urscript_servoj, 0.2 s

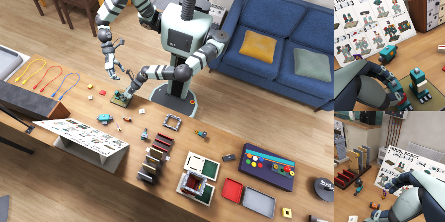R joints 156 1 -40 126 -61 -6 0, 450 -218 319, -1 58 -82, 100 0 -1, 45, tips 13 10 104, 20 68 105, 5 68 105, -8 34 55. L joints 88 -17 65 78 41 37 9, 447 -239 78, -2 -51 -86, -100 1 2, 16, tips 14 -23 104, 20 -52 105, 5 -52 105, -8 -36 47. Torso joints 770. Base. Camera 959 208 1154, -43 -12 -89, -38 92 6
servoj([2.7241, 0.0152, -0.6948, 2.2018, -1.0634, -0.1015, 0.0021]) # right
rq_move(112) # right
set_thumb([0.013, 0.010, 0.104]) # right
set_index([0.020, 0.068, 0.105]) # right
set_middle([0.005, 0.068, 0.105]) # right
set_ring([-0.008, 0.034, 0.055]) # right
servoj([1.5331, -0.3022, 1.1420, 1.3699, 0.7139, 0.6396, 0.1609]) # left
rq_move(203) # left
set_thumb([0.014, -0.023, 0.104]) # left
set_index([0.020, -0.052, 0.105]) # left
set_middle([0.005, -0.052, 0.105]) # left
set_ring([-0.008, -0.036, 0.047]) # left
set_torso([0.770])
set_base([0.000, 0.000, 0.0000])

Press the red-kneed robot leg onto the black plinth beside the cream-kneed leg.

servoj([2.7236, 0.0154, -0.6943, 2.1999, -1.0633, -0.1023, 0.0039]) # right
rq_move(111) # right
set_middle([0.005, 0.067, 0.105]) # right
servoj([1.5299, -0.2973, 1.1237, 1.3697, 0.6826, 0.6291, 0.1381]) # left
rq_move(250) # left
set_thumb([0.017, -0.055, 0.089]) # left
set_index([0.018, -0.035, 0.098]) # left
set_middle([0.004, -0.036, 0.097]) # left
set_base([0.000, 0.000, -0.0001])
